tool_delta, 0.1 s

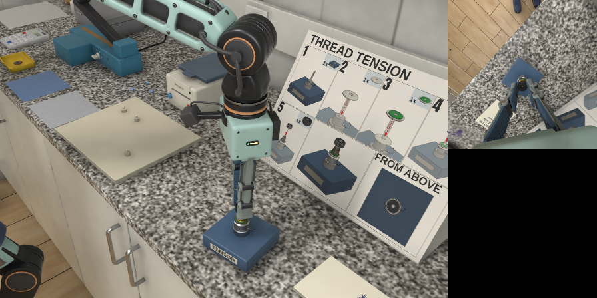R 30 517 577, 0 100 1, -19 -1 98, 23. Base. Camera 621, 0 58 82, 100 0 0

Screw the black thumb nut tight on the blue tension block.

R500500500500500500490 B500500500
